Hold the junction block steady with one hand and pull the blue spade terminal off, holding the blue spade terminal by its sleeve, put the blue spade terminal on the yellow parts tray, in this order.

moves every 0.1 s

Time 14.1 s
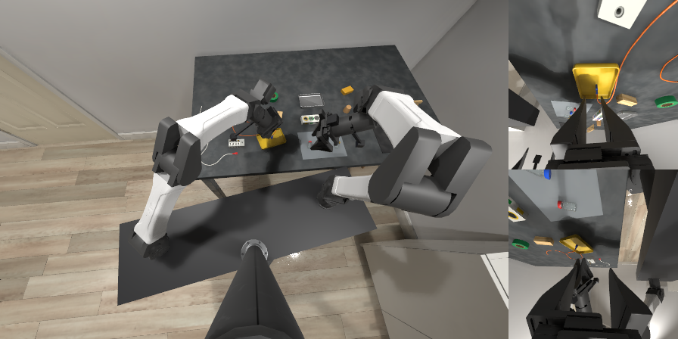C569 R555638331433573516481505402056 L518652351555580525458501591026

L482444493
L486456492501501499520
L491467494
L493474496
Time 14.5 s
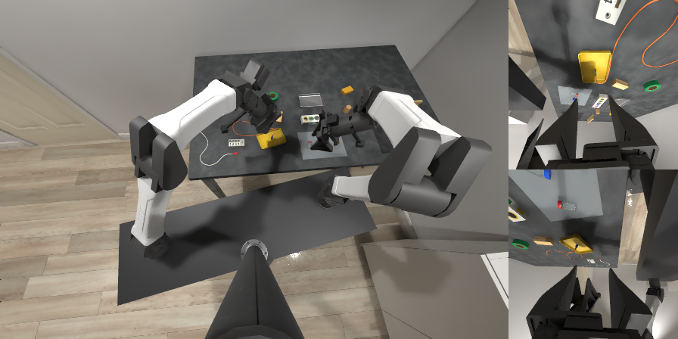C569 R555638331433573516481505402056 L512635348556579527457499590054

hold
hold
hold
hold
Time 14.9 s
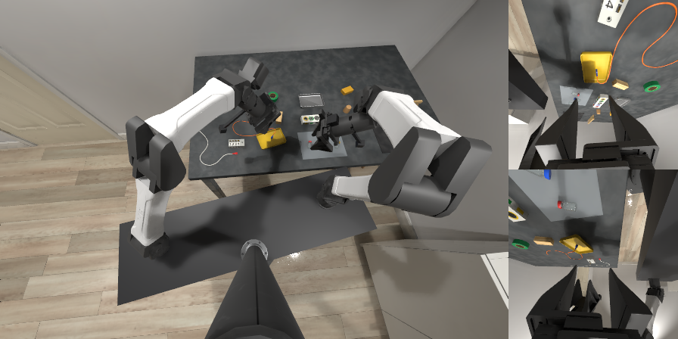C569 R555638331433573516481505402056 L511634347555579526457500590054

hold
hold
hold
hold
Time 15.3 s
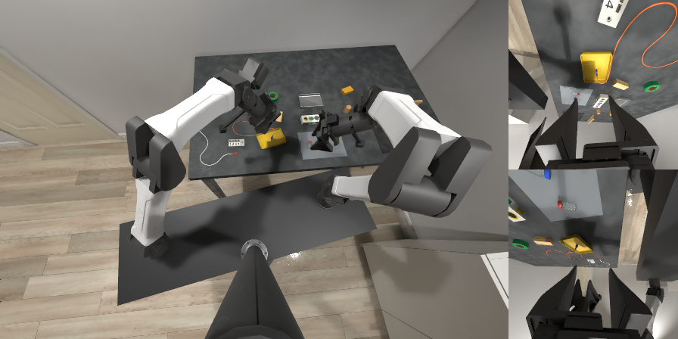C569 R555638331433573516481505402056 L511634347555579526457500590054

hold
